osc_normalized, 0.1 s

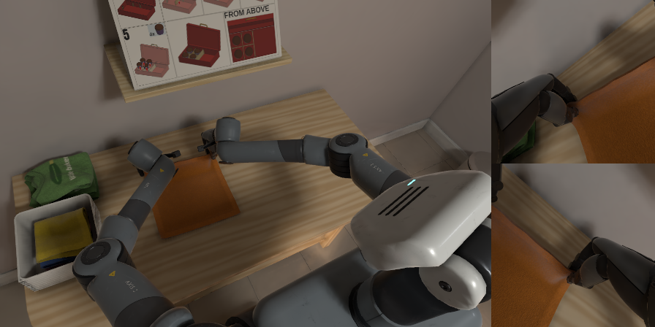R 702 -70 822, -12 0 -99, 99 -1 -12, 0, tips 13 38 124, 24 50 125, 6 53 126, -13 47 121. L 712 144 825, -11 0 -99, -99 1 11, 0, tips 16 -45 121, 24 -57 125, 6 -55 123, -13 -51 121. Base. Camera 66 227 1757, 48 -34 -81, -46 -88 10

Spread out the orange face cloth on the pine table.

[-0.025, -0.001, 0.035, -0.001, -0.027, 0.000, 1.00, 0.000, 0.000, 0.000, 0.000, 0.000, 0.000, 0.000, 0.000, 0.000, 0.000, 0.000, 0.000, -0.029, 0.003, 0.029, -0.001, -0.024, -0.004, 1.00, 0.000, 0.000, 0.000, 0.000, 0.000, 0.000, 0.000, 0.000, 0.000, 0.000, 0.000, 0.000, 0.000, 0.000, 0.000]
